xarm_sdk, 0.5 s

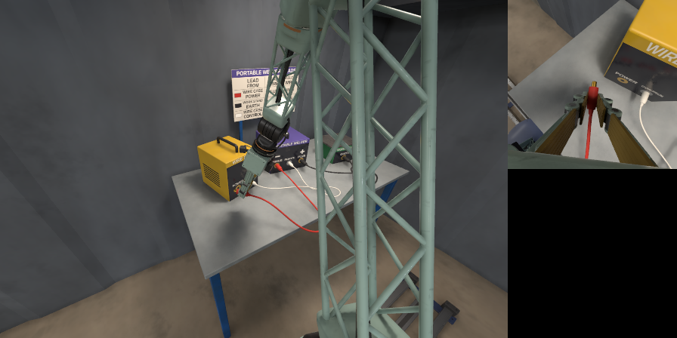R 650 -116 143, 28 22 -93, 59 -80 -2, 23. Base. Camera 58 166 678, 74 -41 -54, -49 -87 0
arm.set_servo_cartesian([650.4, -116.3, 142.9, -179.0, -20.8, 36.1])
arm.set_gripper_position(113)
base.move(0.0, 0.0, 0.0)

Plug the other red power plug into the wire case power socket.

arm.set_servo_cartesian([677.2, -161.8, 114.4, -179.7, -20.6, 17.9])
arm.set_gripper_position(3)
